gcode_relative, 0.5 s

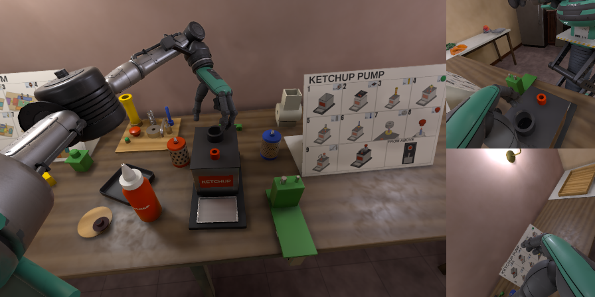R 421 -266 584, 45 82 -37, 79 -55 -26, 96, tips 15 -12 123, 21 106 124, 4 106 125, -13 107 122, -28 104 102. L 516 241 189, -42 4 -90, 18 98 -4, 77, tips 15 0 124, 24 -92 125, 6 -93 125, -10 -40 66, -21 -39 58. Base. Head 22 39. Camera 125 31 519, 65 29 -70, 37 -93 -4

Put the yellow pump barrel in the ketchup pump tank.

T2 G91 G1 X23.4 Y99.9 Z17.0 A-0.8 B-13.6 C19.5 S76.4
T2 M100 (little) -0.3 0.1 1.1
